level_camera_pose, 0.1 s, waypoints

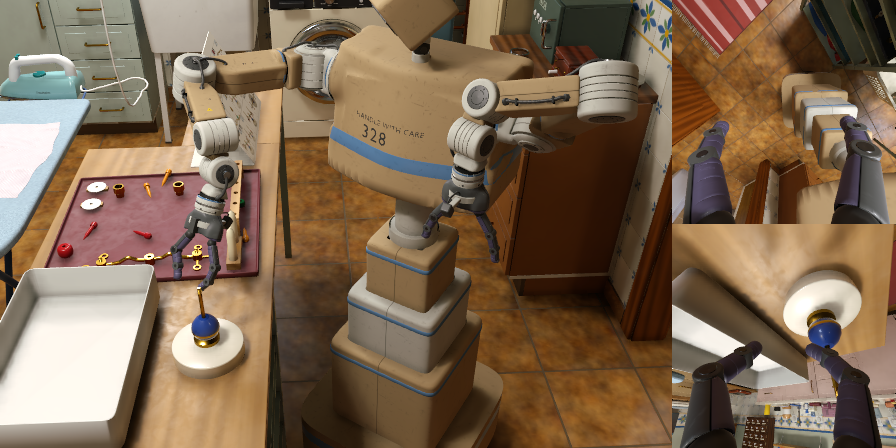R -318 955 1146, -29 85 -43, 83 0 -56, 51, tips 0 -34 146, 0 33 147. L 234 854 1122, 0 100 0, -84 0 54, 126, tips 0 75 146, 0 -74 147. Base. Camera 1894, -1 58 81, 100 1 0
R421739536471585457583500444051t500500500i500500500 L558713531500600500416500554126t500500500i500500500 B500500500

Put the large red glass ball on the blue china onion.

R406735552460584463567500426044t500502500i500499500 L559713530500600500416500554126
